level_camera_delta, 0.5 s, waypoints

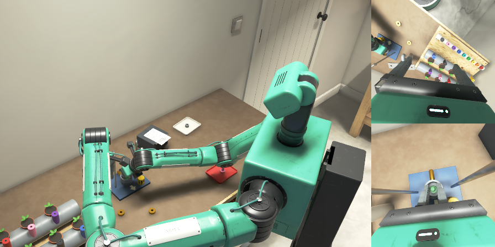R -173 1280 1267, -38 82 43, 74 0 67, 20. L -213 996 916, 0 100 0, -41 0 -91, 110. Base. Camera 1346, 4 61 79, 100 -7 0

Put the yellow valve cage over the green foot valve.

R530475485499501500523 L500500500 B500500500
